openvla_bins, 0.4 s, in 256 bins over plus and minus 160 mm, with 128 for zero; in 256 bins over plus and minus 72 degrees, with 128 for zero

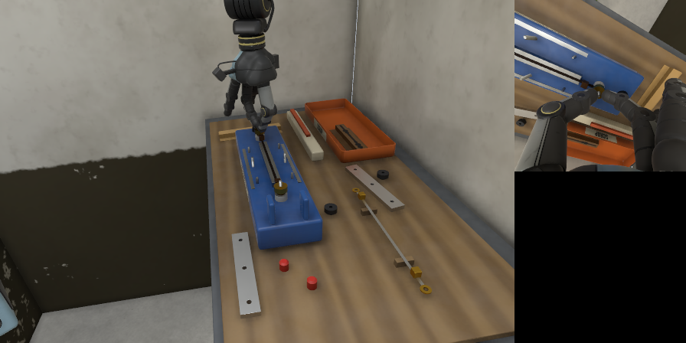R 3 -124 886, 8 86 51, -50 -41 76, 5, tips 0 -16 174, 30 111 168, 0 12 176, -30 110 169. Camera 455, -7 -86 -50

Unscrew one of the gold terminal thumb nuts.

127 129 127 122 63 91 0 128 126 129 128 125 130 128 131 129 128 125 130
